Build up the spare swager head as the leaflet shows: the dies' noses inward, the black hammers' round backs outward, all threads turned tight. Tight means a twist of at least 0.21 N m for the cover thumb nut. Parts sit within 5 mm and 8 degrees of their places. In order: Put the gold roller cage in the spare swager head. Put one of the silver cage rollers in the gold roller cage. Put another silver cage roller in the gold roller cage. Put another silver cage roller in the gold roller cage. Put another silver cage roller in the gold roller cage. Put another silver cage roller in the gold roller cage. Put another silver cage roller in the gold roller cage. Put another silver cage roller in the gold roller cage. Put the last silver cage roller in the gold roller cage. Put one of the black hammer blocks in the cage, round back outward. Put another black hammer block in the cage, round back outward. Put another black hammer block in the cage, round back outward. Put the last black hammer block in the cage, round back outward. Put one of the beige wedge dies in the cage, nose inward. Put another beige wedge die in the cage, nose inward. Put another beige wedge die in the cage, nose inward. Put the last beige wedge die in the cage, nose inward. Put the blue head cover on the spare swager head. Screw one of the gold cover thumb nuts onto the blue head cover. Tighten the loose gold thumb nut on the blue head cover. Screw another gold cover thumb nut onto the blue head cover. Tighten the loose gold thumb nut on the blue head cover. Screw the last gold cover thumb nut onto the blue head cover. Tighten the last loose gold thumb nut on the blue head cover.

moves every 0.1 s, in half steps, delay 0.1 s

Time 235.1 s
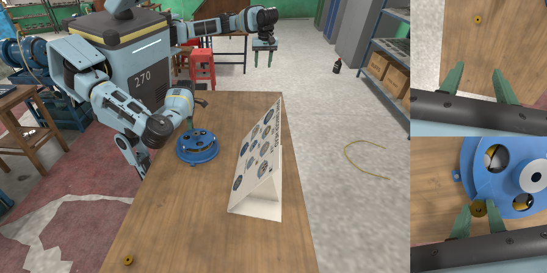C538 R466670481499600500493500400027e445619408 L558611520500600500401500512050e519574583

hold
R500500500500500500500
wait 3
R500500500500500500511
hold
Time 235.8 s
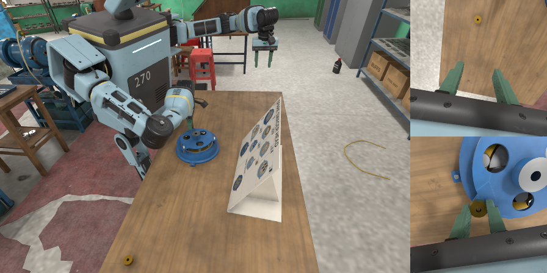C538 R466670481500600500492500400027e445619408 L558611520500600500401500512050e519574583

hold
hold
R500490498
R502468496500496498500
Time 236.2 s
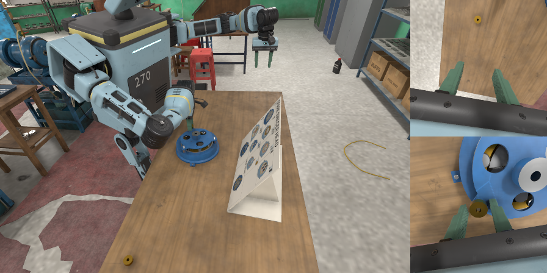C538 R466670481500600500492500400038e445619408 L558611520500600500401500512050e519574583

R498454478500488498500
R485458436500478500500
R473472400500472500508
R469488382500468500500
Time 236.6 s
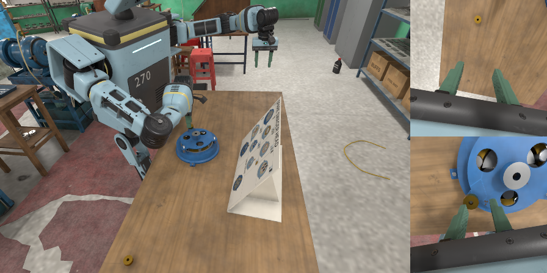C538 R465662475500600500501500400038e445614401 L558611520500600500401500512050e519574583

R469496380500468502500
R467500380498468502500
R467502382498468500500
R467502380500468500500
